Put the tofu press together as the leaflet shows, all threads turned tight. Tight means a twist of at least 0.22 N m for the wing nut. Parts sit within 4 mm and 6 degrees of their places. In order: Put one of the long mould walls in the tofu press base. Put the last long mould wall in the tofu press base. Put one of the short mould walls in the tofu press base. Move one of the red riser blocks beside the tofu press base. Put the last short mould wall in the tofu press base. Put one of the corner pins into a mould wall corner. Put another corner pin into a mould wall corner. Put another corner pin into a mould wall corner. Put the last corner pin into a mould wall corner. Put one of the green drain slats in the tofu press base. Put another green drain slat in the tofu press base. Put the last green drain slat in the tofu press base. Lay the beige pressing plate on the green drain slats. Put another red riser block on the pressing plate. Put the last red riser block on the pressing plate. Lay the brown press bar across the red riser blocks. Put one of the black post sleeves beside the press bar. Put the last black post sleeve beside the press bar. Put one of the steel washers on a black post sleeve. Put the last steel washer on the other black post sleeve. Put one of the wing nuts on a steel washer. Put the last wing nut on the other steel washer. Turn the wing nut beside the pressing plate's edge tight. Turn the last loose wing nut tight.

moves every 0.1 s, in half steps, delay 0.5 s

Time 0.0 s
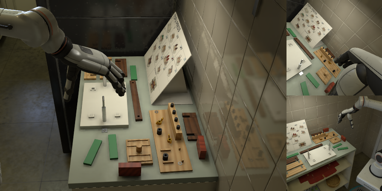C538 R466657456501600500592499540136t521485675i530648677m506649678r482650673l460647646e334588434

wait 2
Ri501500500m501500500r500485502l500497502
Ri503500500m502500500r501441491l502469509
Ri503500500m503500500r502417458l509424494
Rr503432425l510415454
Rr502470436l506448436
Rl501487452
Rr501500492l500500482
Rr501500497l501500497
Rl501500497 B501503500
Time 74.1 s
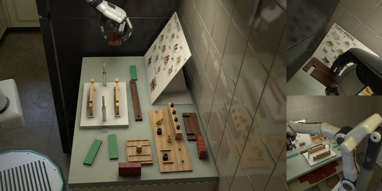C538 R474682599501600504600499509055t521528676i534606678m509604677r485561579l469560572e355603532

R498498498
hold
hold
R498496498
hold
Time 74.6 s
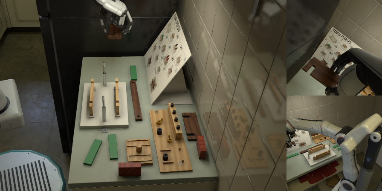C538 R474676599500600504600499509055t521528676i534606678m509604677r485561579l469560572e354603532

hold
hold
B500497500
B499489500
B497477500
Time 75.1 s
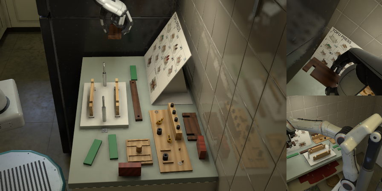C538 R473676599500600504600499509055t521528676i534606678m509604677r485561579l469560572e354603531

B496464500
B496454501
B495447501
B494441501
B494437500
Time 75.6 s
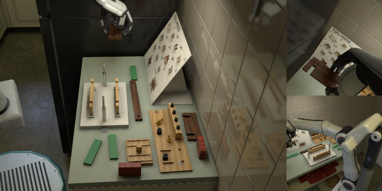C538 R475676595500600503600499509055t521528676i534606678m509604677r485561579l469560572e356603527

Rt500518497m500493499 B494436500
B494438501
B494441501
R498498498 B494447500
B495456500
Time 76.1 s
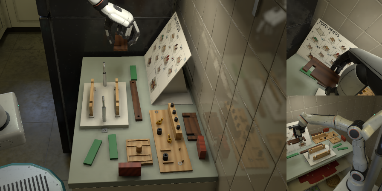C538 R483676570500600504600499509055t521528676i534606678m509604677r485561579l469560572e363603506

B497466500
B498477500
Rt503518497i499490498m500492498 B499488500
hold
hold
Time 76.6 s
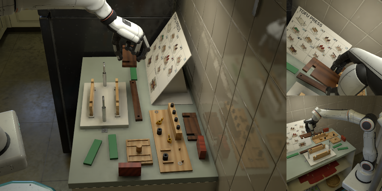C538 R493676539500600504600500509055t519529676i534606678m509604678r485561579l469560572e373603474

hold
hold
hold
R498504498
R498516498e500518500
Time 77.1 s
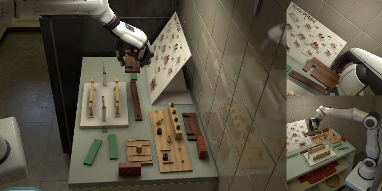C538 R496676531500600504600500509055t520529676i534605678m509604678r485561579l469560572e377603464

R498530498e500536500
R498542498e500544500
R500550498e500542500
R500546498e500542500
R498542498e500542500
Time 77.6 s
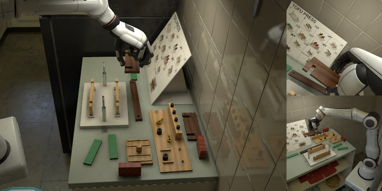C538 R496677532500600504600499509055t520529676i534605678m509604678r485561579l469560572e377603464

R498540498e500542500
R498540498e500542500
R498540498e500542500
R498538498e500542500
R498532498e500540500
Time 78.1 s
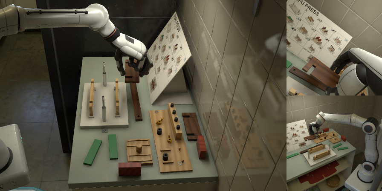C538 R496689532500600504600499509055t520529676i534605678m509604678r485561579l469560572e377614464

R498520498e498536498
hold
hold
hold
hold
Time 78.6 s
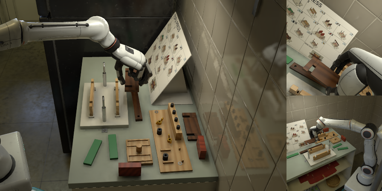C538 R496701532500600504600500509055t520529676i534605678m509604678r485561579l469560572e377625464

R500500498
R498500498500498500500
R494500496500492500500
R490498494500484500500
R484498492502474500500
